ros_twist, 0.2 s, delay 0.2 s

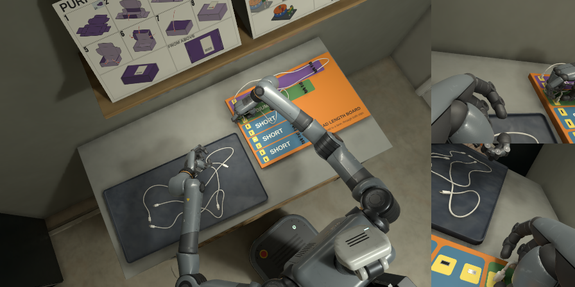R 688 -171 33, -14 17 -98, 42 90 9, 17, tips 17 23 109, 26 69 109, 6 44 73, -13 41 65. L 629 70 118, -26 -72 -64, -97 19 17, 9, tips 18 -28 107, 26 -64 109, 6 -44 74, -13 -40 67. Base. Camera 286 218 1508, 25 -14 -96, -63 -77 -5

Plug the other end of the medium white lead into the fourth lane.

right_twist: {linear: {x: 0.000, y: 0.000, z: 0.000}, angular: {x: 0.00, y: 0.00, z: 0.00}}
right_gripper: {position: 0.019}
right_thumb: {thumb_x: 0.000, thumb_y: 0.000, thumb_z: 0.000}
right_index: {index_x: 0.000, index_y: 0.000, index_z: 0.000}
right_middle: {middle_x: 0.000, middle_y: 0.000, middle_z: 0.000}
right_ring: {ring_x: 0.000, ring_y: 0.000, ring_z: 0.000}
left_twist: {linear: {x: 0.000, y: 0.000, z: 0.000}, angular: {x: 0.00, y: 0.00, z: 0.00}}
left_gripper: {position: 0.009}
left_thumb: {thumb_x: 0.000, thumb_y: 0.000, thumb_z: 0.000}
left_index: {index_x: 0.000, index_y: 0.000, index_z: 0.000}
left_middle: {middle_x: 0.000, middle_y: 0.000, middle_z: 0.000}
left_ring: {ring_x: 0.000, ring_y: 0.000, ring_z: 0.000}
cmd_vel: {linear: {x: 0.000, y: 0.000}, angular: {z: 0.00}}
